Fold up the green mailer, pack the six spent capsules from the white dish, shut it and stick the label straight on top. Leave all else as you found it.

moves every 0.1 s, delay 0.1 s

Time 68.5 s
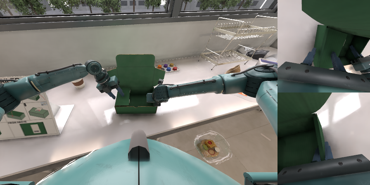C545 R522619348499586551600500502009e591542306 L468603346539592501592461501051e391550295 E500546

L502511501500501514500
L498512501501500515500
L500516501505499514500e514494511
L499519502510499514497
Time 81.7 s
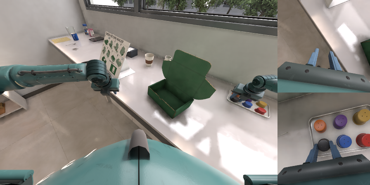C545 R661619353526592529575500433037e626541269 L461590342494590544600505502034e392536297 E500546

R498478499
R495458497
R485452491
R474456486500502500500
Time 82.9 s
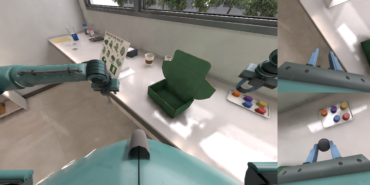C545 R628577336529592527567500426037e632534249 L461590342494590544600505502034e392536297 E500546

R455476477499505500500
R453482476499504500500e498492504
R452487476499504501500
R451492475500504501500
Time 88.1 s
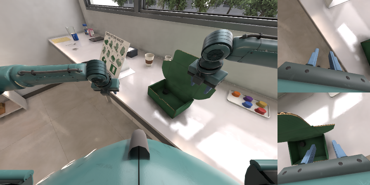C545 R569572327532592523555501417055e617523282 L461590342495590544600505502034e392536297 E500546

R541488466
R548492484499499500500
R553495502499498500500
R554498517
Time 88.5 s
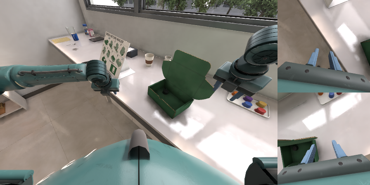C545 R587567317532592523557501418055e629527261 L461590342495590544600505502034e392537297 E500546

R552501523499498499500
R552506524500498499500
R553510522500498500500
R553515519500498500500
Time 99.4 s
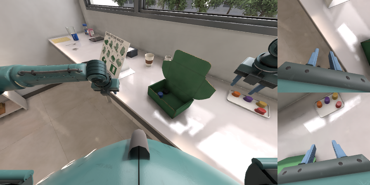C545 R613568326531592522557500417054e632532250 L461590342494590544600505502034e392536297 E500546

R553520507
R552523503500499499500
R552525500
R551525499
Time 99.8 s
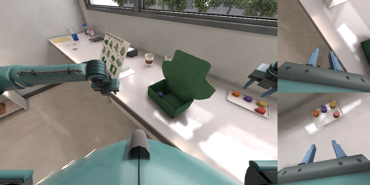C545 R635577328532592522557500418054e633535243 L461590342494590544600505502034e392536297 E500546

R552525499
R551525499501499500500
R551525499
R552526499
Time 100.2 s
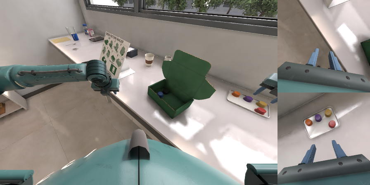C545 R657587327531592522558500419054e633537240 L461590342494590544600505502034e392536297 E500546

R550528501
R547531503500499499500
R539537506e497499526 Le500500501
R529541508e496501530
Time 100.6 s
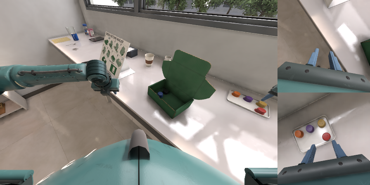C545 R677600328531592522559500419054e633537244 L461590342494590544600505502034e392537297 E500546

R516528507e497502521
Re499502509
hold
hold
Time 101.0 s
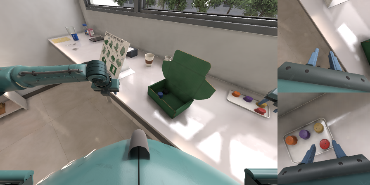C545 R683609329531592523559500419054e631538253 L461590342494590544600505502034e392537297 E500546

R500501501
hold
R500506501
R501517501
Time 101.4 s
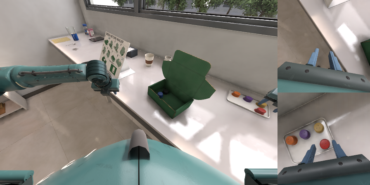C545 R683609330531592523559500419054e631538253 L461590342494590544600505502034e392537297 E500546

R501523501
R501522500
R500516500
hold
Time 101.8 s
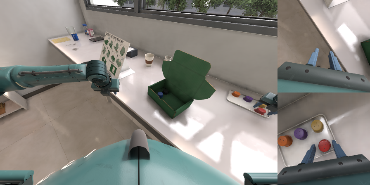C545 R683618330531592523559500419054e631540256 L461590342494590544600505502034e392537297 E500546

hold
hold
R500500500500500500474
hold
hold
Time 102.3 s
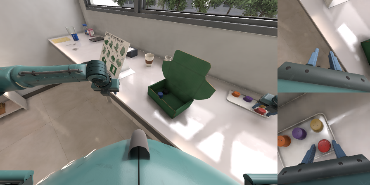C545 R683619330531592523559500419050e630540257 L461590342494590544600505502034e392537297 E500546

hold
hold
hold
R499488500
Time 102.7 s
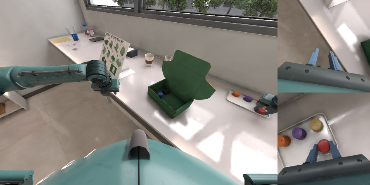C545 R683619330531592523559500419037e630540257 L461590342494590544600505502034e392537297 E500546

R496467500
R487454499
R473456499
R462463500
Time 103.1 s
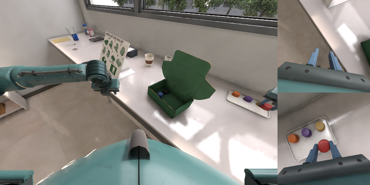C545 R680605330532592523559500419037e632538251 L461590342494590544600505502034e392537297 E500546

R456469500
R452472499
R451474499500501501500
R451475499
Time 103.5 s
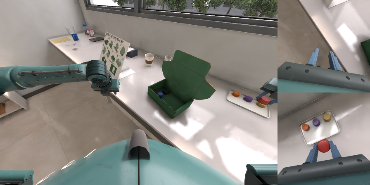C545 R661592330532592523559500419037e633537242 L461590342494590544600505502034e392537297 E500546

R451475499499501501500
R450475499499501500500
R450475500
R450475499
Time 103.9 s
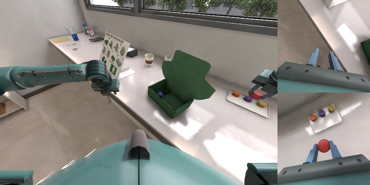C545 R640581329532592523557500418037e633536241 L461590342494590544600505502034e392537297 E500546

R450475498500501501500
R449478496
R448481492499501501500
R448486488
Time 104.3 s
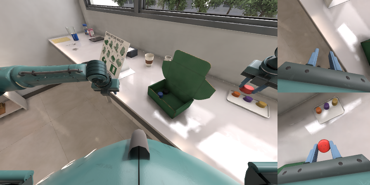C545 R619571328532592523556501417037e633534247 L461590342494590544600505502034e392537297 E500546

R448490483
R448495479499501500500e495485515
R450498477e495483516
R449501481e493485523
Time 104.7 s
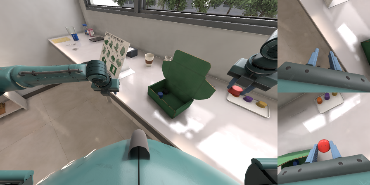C545 R598566320533592522555500417037e631531253 L461590342494590544600505502034e392537297 E500546

R447507489e487485535
R450511505e481483544
R457514523
R465517536
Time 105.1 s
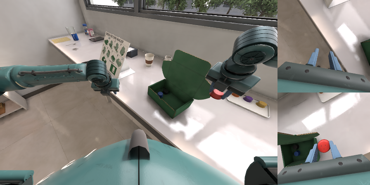C545 R577569319533592522555500417037e626523267 L461590342494590544600505502034e392537297 E500546

R472519543
R476519547
R477518548e469501536
R478519547501500500500e468502533
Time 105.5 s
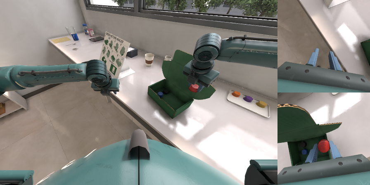C545 R565577337533592521555499416037e614522285 L461590342494590544600505502034e392537297 E500546

R479520548e467505531
R482527542
R486536532
R491534520
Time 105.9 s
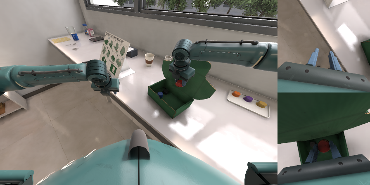C545 R557587355533592521555499416037e601524298 L461590342494590544600505502034e392537297 E500546

R497518509
R500505502
hold
hold
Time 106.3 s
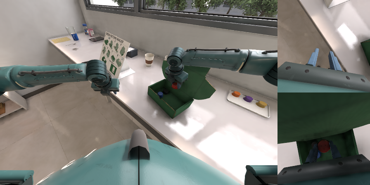C545 R555594358533592522555500416037e597529302 L461590342494590544600505502034e392537297 E500546

hold
hold
R500500499
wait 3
R500522501
R501544501e496518504
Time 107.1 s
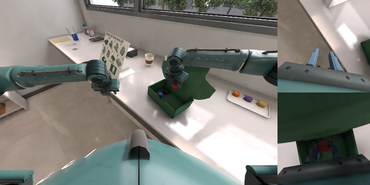C545 R555594358533592522555500417037e597529302 L461590342494590544600505502034e392537297 E500546

R501552501
R500544501
R499535500
R500526500
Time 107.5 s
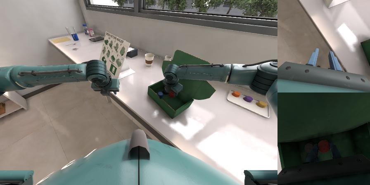C545 R555615358533592521555500416037e595537304 L461590342494590544600505502034e392537297 E500546

R500513500
R500504500500500500511
hold
R500500500
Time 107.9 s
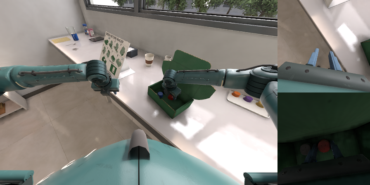C545 R555620358533592521555500416047e594541304 L461590342494590544600505502034e392537297 E500546

hold
R500496500
R500477500e503486499
R500456499e507476497 Le500499501
R501445498e508472495
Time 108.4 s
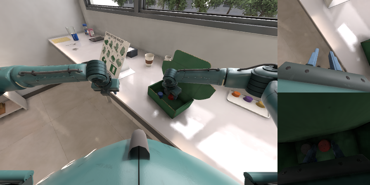C545 R555616358533592521555500417048e594539304 L461590342494590544600505502034e392537297 E500546

R502446495e509474493
R505447489e513475489
R509451480500500500506e519479484
R514460469e525482478
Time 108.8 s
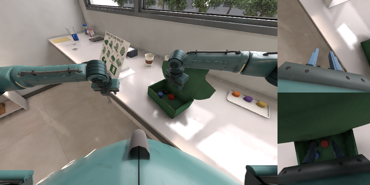C545 R556593356533592522555500417048e599528300 L461590342494590544600505502034e392537297 E500546

R519469461
R521476456
R522480453
R523483452499500500500
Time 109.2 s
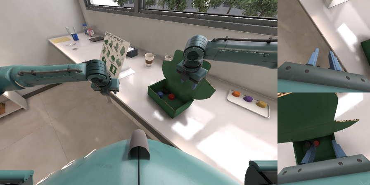C545 R563578341532592522555501417054e610522289 L461590342494590544600505502034e392537297 E500546

R524483453
R529484457e527502457
R535485464e526506453
R544488479e523511452
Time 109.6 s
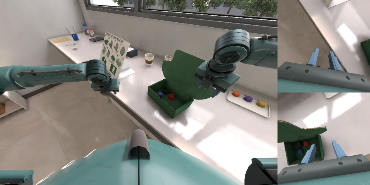C545 R574570322532592523556501417054e623522273 L461590342495590544600505502034e392537297 E500546

R550492497500499499500
R552497512500498499500
R551500521500497498500
R551504526501497498500
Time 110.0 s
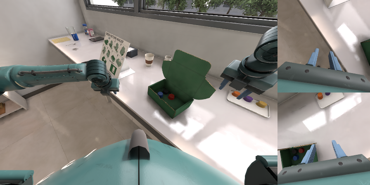C545 R594566319532592523557501418054e631528255 L461590342494590544600505502034e392537297 E500546

R549507527502497498500
R548511527502497498500
R547515528502496497500
R546519528502496497500
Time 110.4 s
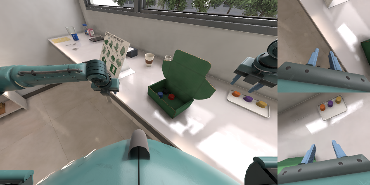C545 R615569330533591526561501421054e632532250 L461590342494590544600505502034e392537297 E500546

R545523528502496498500
R544524527502496498500
R543525527502497497500
R542525527502497497500e496498514
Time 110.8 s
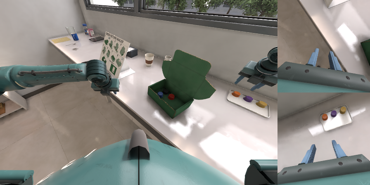C545 R634578341534589530565500424054e632533251 L461590342494590544600505502034e392537297 E500546

R543525527503496498500
R543524528503496498500
R543526527502496498500
R542528527502496498500
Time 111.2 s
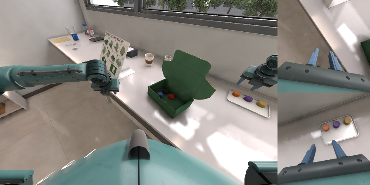C545 R652588352535587534569501428054e630533258 L461590342494590544600505502034e392537297 E500546

R539530525502496497500
R533537522502497497500
R525540518502497498500
R515528511502498498500
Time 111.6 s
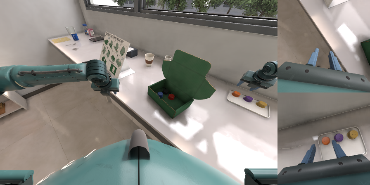C545 R668601362535586537573500431054e625537272 L461590342494590544600505502034e392537297 E500546

R505511504
hold
hold
hold
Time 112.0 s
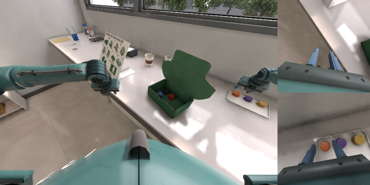C545 R672609365536585539574500433054e622542277 L461590342494590544600505502034e392537297 E500546

hold
R500500501
hold
hold
R499500501
